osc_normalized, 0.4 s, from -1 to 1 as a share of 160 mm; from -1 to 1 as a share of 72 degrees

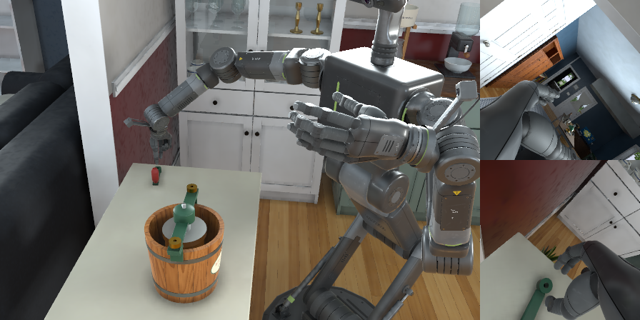R 363 -669 60, 7 12 -99, -50 -85 -14, 44, tips 15 17 124, 24 76 125, 6 77 126, -10 40 66, -21 39 59. L 504 301 680, 25 -96 16, -96 -27 -11, 96, tips 15 12 123, 21 -106 124, 4 -106 125, -13 -107 122, -28 -104 102. Base. Camera 990 786 964, -49 -71 -50, -83 55 4

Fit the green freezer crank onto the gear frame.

[0.012, 0.016, -0.211, 0.000, 0.000, 0.000, 0.08, 0.000, 0.000, 0.000, 0.000, 0.000, 0.000, 0.000, 0.000, 0.000, 0.000, 0.000, 0.000, 0.000, 0.000, 0.000, 0.003, -0.001, -0.001, 0.000, 0.000, 0.000, -1.00, 0.000, 0.000, 0.000, 0.000, 0.000, 0.000, 0.000, 0.000, 0.000, 0.000, 0.000, 0.000, 0.000, 0.000, 0.000, 0.000, 0.000, 0.000]
